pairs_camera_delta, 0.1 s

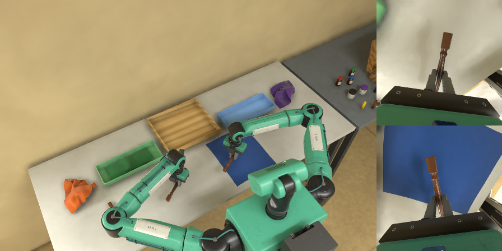R 237 160 1819, 3 64 77, 85 38 -35, 16. L -54 284 1710, 2 65 76, 90 33 -30, 16. Base. Camera 1566, -2 -64 -77

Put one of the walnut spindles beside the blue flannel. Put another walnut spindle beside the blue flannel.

R: position x=+20 y=-5 z=+3 rotation rx=+0.2 ry=+6.0 rz=+7.2 grip=-16 | L: position x=+36 y=-13 z=+8 rotation rx=+0.5 ry=+5.7 rz=+6.7 grip=-16 | base forward=+0 left=+0 turn_left=+0.0
